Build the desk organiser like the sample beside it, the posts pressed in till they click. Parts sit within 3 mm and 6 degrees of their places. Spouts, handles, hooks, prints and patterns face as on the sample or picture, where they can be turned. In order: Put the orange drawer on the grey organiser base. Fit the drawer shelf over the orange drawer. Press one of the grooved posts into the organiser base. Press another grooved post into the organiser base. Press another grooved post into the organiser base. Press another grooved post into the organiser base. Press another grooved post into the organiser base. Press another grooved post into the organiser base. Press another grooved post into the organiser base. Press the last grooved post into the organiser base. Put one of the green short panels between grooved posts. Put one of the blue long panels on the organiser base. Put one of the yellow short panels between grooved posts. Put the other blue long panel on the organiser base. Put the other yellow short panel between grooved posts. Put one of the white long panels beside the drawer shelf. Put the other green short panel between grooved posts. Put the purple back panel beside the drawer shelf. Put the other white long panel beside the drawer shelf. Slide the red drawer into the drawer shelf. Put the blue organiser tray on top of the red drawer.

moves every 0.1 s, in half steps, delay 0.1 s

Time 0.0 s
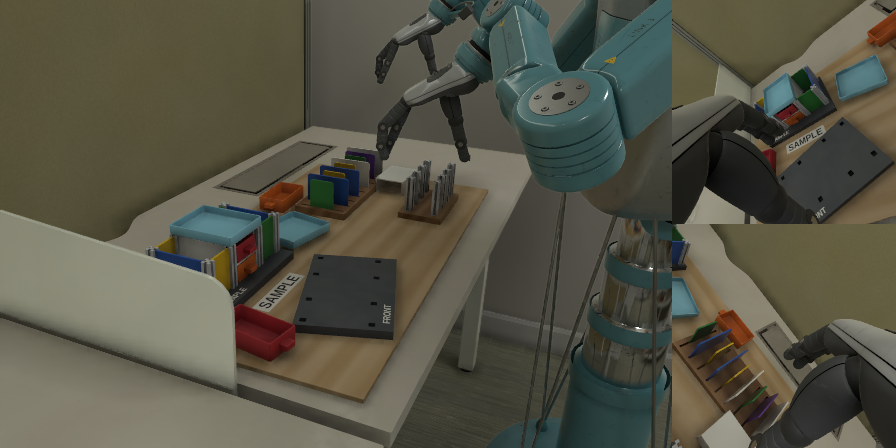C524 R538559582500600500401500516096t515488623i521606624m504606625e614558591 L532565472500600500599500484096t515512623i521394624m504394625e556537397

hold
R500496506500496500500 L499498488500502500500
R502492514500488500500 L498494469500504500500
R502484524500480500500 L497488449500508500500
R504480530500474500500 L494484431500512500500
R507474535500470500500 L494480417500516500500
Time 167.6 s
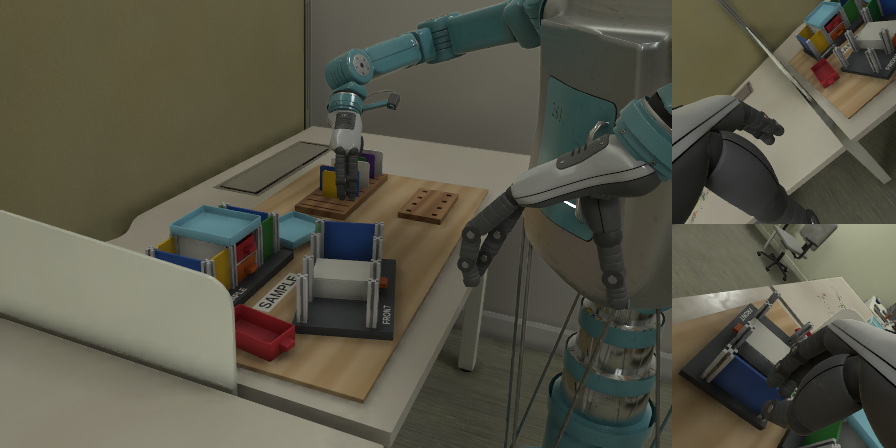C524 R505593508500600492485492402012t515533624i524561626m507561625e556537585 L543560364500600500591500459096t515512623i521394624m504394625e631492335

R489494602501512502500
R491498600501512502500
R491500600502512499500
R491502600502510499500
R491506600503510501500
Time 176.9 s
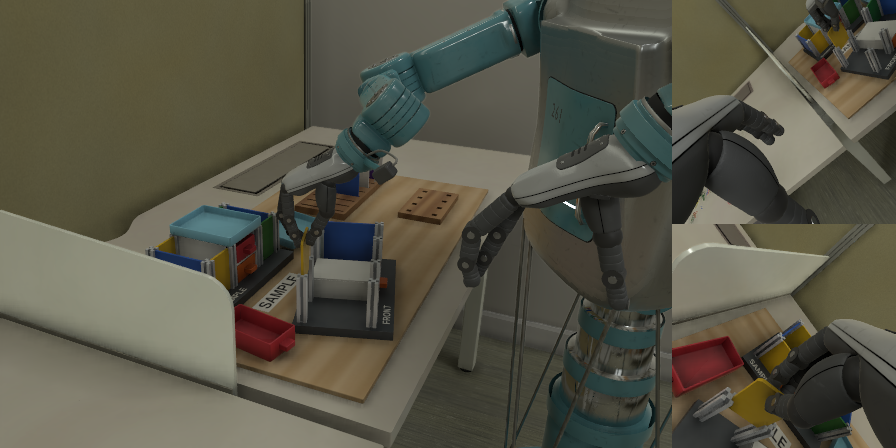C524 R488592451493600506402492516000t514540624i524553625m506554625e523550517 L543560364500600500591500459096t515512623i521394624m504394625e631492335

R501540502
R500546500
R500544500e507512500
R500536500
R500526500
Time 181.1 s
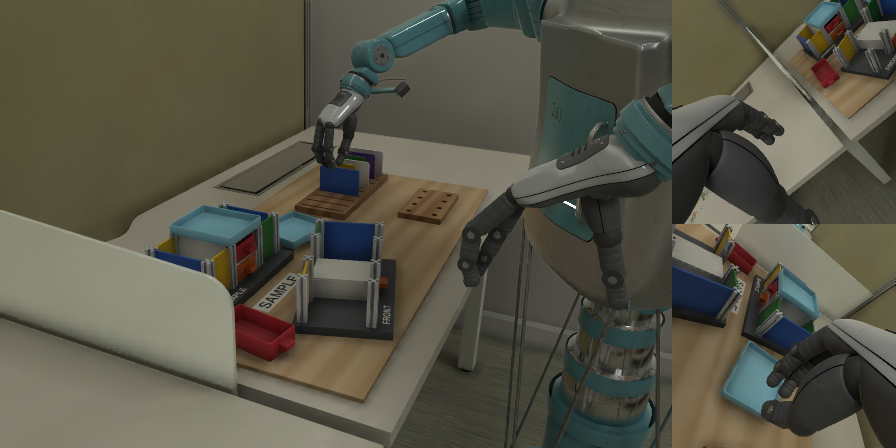C524 R499592548496600496433495426012t515533624i524561625m507560625e577520595 L543560364500600500591500459096t515512623i521394624m504394625e631492335

R512512603500466500500
R512516600500466500500
R512520593500470500500
R508524576500474500500
R507528556502482499500
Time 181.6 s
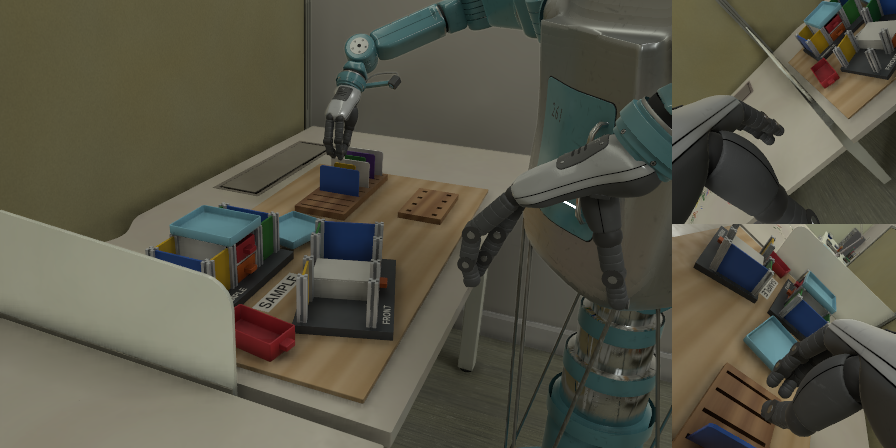C524 R502597573497600495455494411012t515533624i524561625m507560625e576521595 L543560364500600500591500459096t515512623i521394624m504394625e631492335

R504530534502490499500
R501522516502494499500
R501512504
hold
hold
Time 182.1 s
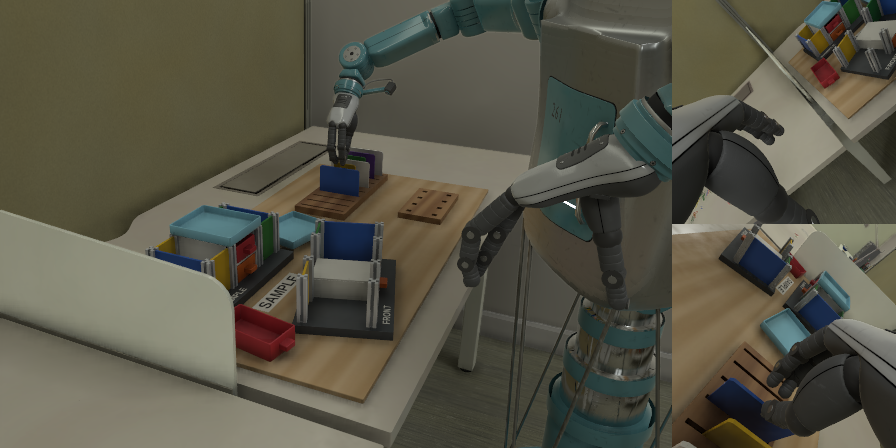C524 R503601577498600495460495408012t515533624i524561625m507560625e573524594 L543560364500600500591500459096t515512623i521394624m504394625e631492335

hold
R497508502
R493516504
R494526502
R497528499
R500524500
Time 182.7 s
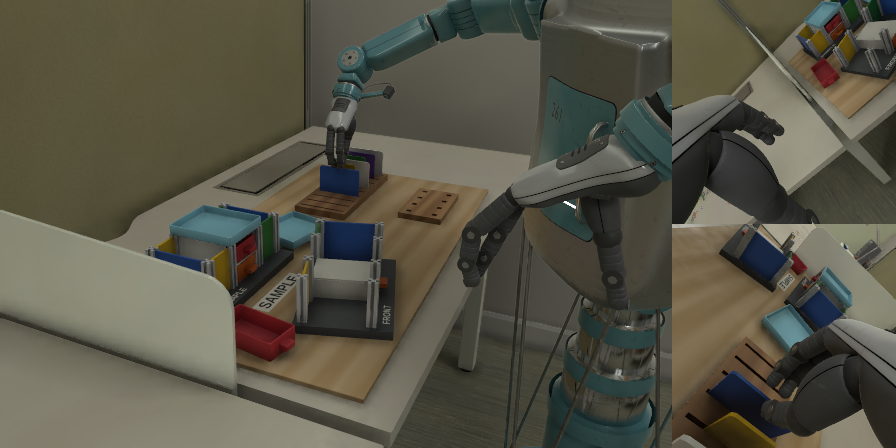C524 R502605578498600495460495408012t515533624i524561625m507560625e570526593 L543560364500600500591500459096t515512623i521394624m504394625e631492335

R500518500
R500510500499500503500
hold
hold
hold
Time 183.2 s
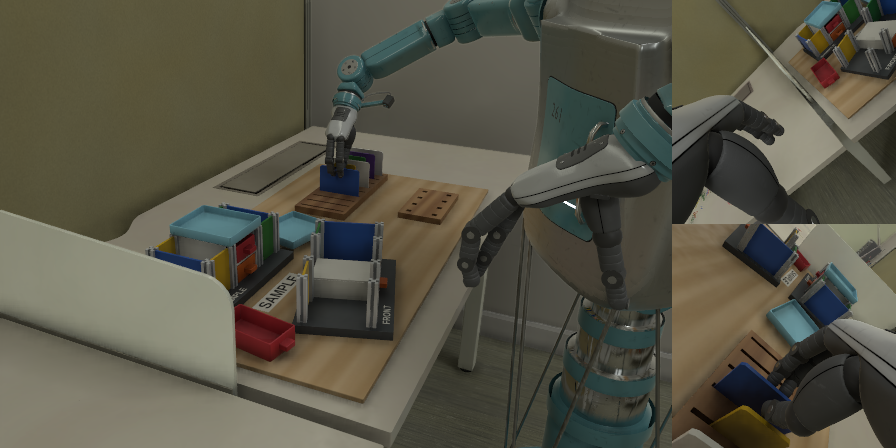C524 R502608578497600495460494408012t515533624i524561625m507560625e570527593 L543560364500600500591500459096t515512623i521394624m504394625e631492335

Rt500504500i500495500m500495500
hold
Ri499494500m500495500
Rt500503501i499494500m500495500
Rt500503501i500494500m500495500
Rt500502500
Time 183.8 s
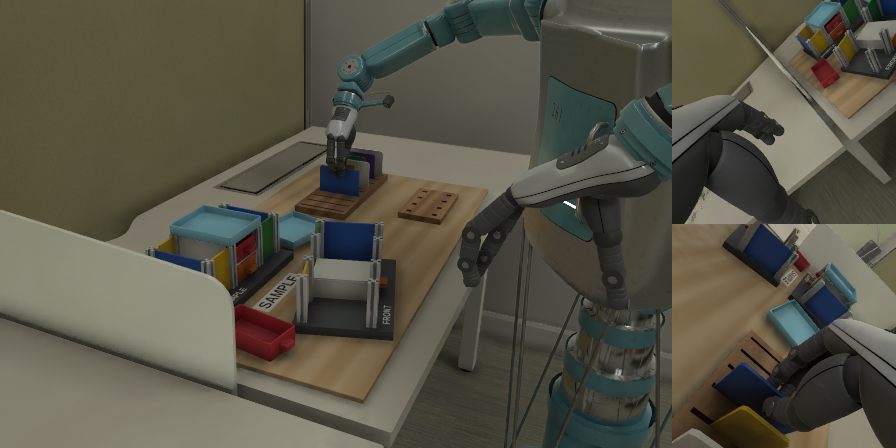C524 R502608578497600495460494408002t515537625i524554626m507554625e570527593 L543560364500600500591500459096t515512623i521394624m504394625e631492335

Rt501506497i499497498m499498498
Rt501513495i498495497m499496497
Rt502518493i498493496m499494496
Rt502516494i498493497
Rt502516494i498492497m499493497
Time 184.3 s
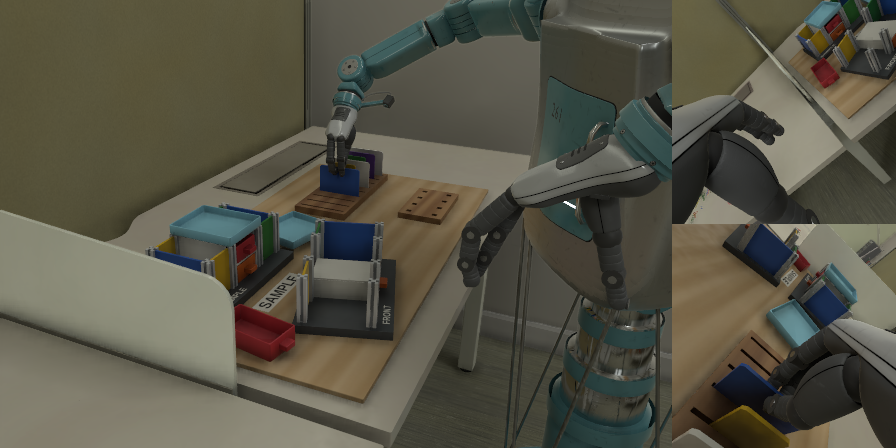C524 R502608578497600495460494408000t515539624i524553625m506553625e570527593 L543560364500600500591500459096t515512623i521394624m504394625e631492335

hold
hold
R499480498
R499456498
R499434491
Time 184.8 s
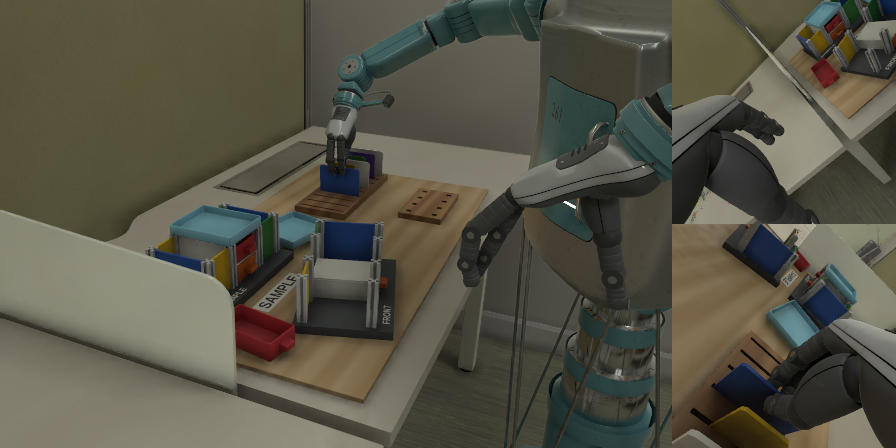C524 R502607577497600495460494408000t515539624i524552625m506553625e570526593 L543560364500600500591500459096t515512623i521394624m504394625e631492335

R500422478
R499418452500498500500
R499422431500496500500
R499436413500494500500
R498450405500492500500
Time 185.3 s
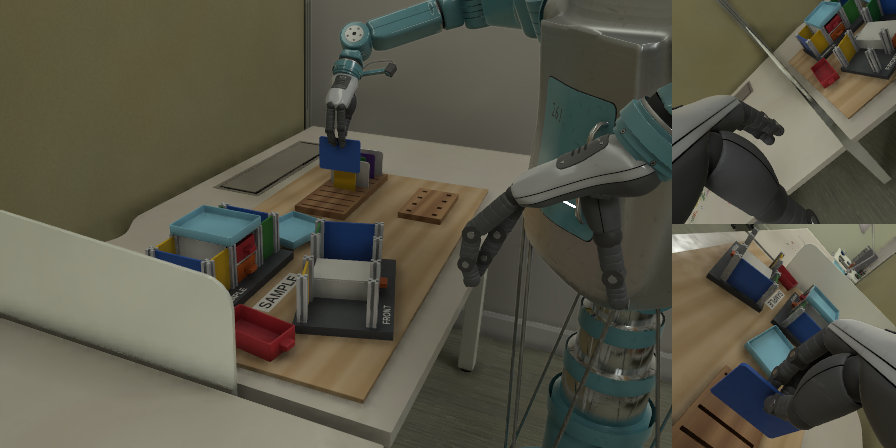C524 R502586566497600496462495408000t515539624i524552625m506553625e577519595 L543560364500600500591500459096t515512623i521394624m504394625e631492335

R497462396500492500500
R497470393498494501500
R499478392498494501500
R500484389498494501500e459508489
R497486389500494500500e451508485
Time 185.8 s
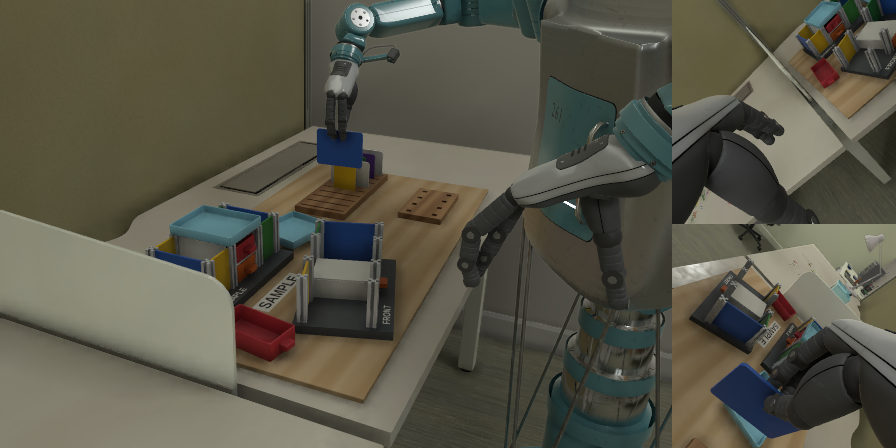C524 R501578541496600496467495406000t515539624i524552625m506553625e573521594 L543560364500600500591500459096t515512623i521394624m504394625e631492335

R497490389500492500500e443506480
R500496389500492500500e436510473
R498496390498494501500
R498498390498494501500
R500500389499494503500
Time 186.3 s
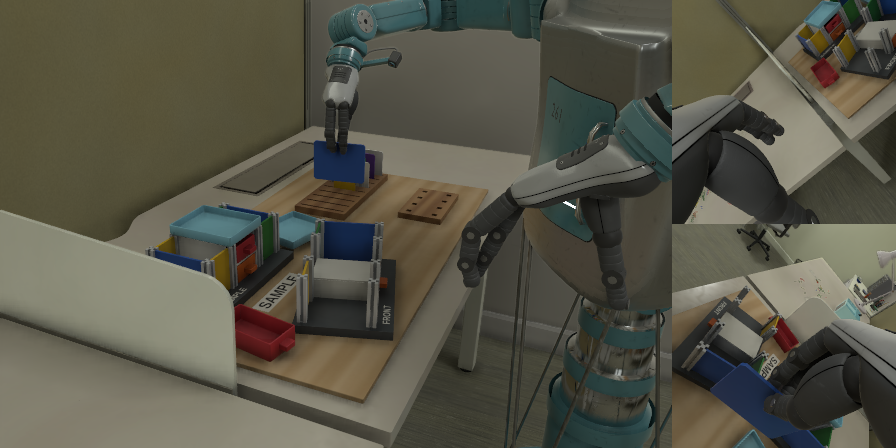C524 R501576509496600496474495404000t515539624i524552625m506553625e553524585 L543560364500600500591500459096t515512623i521394624m504394625e631492335

R500502389499492503500
R500502389498492501500
R497502389500494500500
R497504389501494502500e430506422
R498504390499494503500e436502416
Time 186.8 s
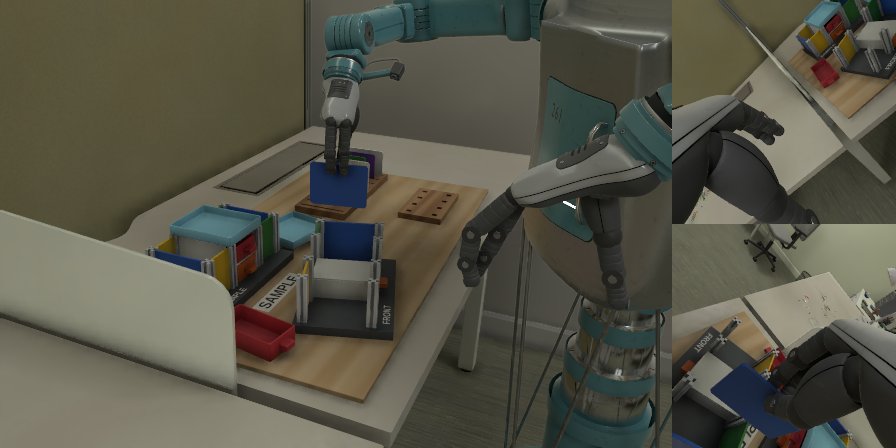C524 R500576483496600496480495402000t515539624i524552625m506553625e537527572 L543560364500600500591500459096t515512623i521394624m504394625e631492335

R498506390498494501500e443506416
R498510390498492501500e448510409
R499514395499492503500
R500518408499494503500
R501524430
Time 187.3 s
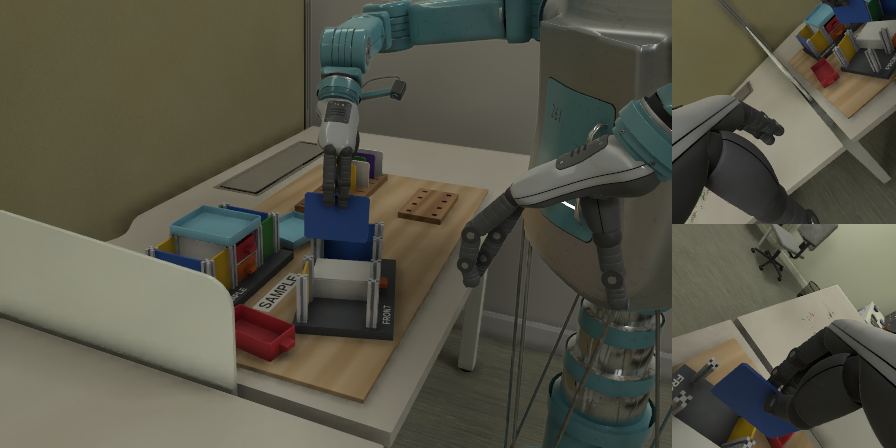C524 R500579451495600496487495401000t515539624i524552625m506553625e521530545 L543560364500600500591500459096t515512623i521394624m504394625e631492335

R498526458498498501500
R499526481
R499518496
hold
hold
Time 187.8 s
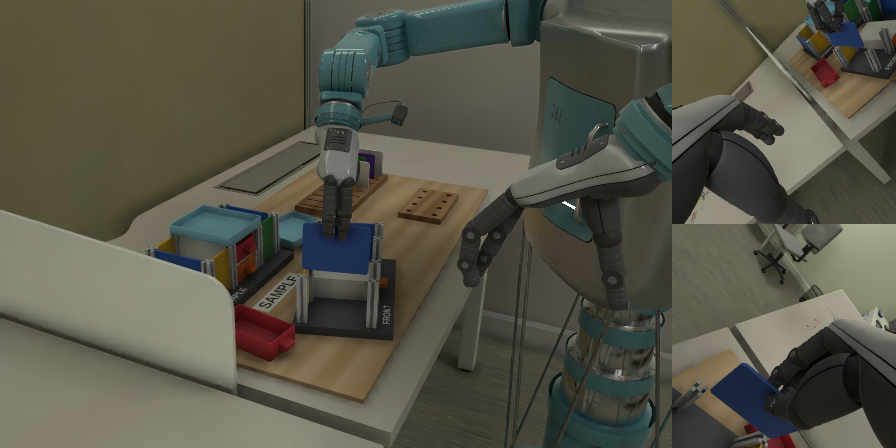C524 R500584443495600495488495401000t515539624i524552625m506553625e520533539 L543560364500600500591500459096t515512623i521394624m504394625e631492335

hold
R503502501501500502500
R507504500501498504500
R510506500500496507500
R508504502
R503504501
